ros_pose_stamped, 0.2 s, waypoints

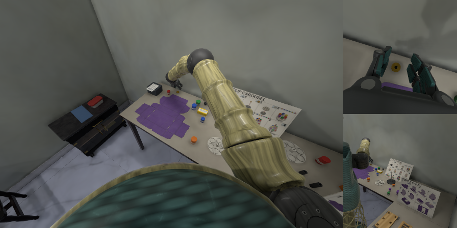R 1074 -272 77, 46 -43 -78, -68 -74 1, 52. Base. Camera 127 -15 780, 64 -13 -76, -19 -98 0
pose: {position: {x: 1.0743, y: -0.2725, z: 0.0768}, orientation: {x: 0.879, y: -0.342, z: 0.308, w: 0.123}}
gripper: {position: 0.0516}
base: {forward: 0.0000, left: 0.0000, turn_left: 0.000}

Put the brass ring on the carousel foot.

pose: {position: {x: 1.0800, y: -0.2744, z: 0.0644}, orientation: {x: 0.874, y: -0.346, z: 0.317, w: 0.124}}
base: {forward: -0.0006, left: 0.0000, turn_left: 0.000}
